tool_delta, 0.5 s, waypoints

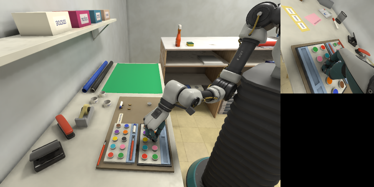R 58 481 417, 1 100 0, -85 1 -53, 0, tips 14 42 124, 23 48 125, 6 49 124, -10 43 56, -22 42 51. Base. Camera 1374, -1 52 85, 100 1 0

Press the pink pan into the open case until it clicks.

R534523502499500491501t502513496i499496498m500495498r500500500l500500500 B500500500
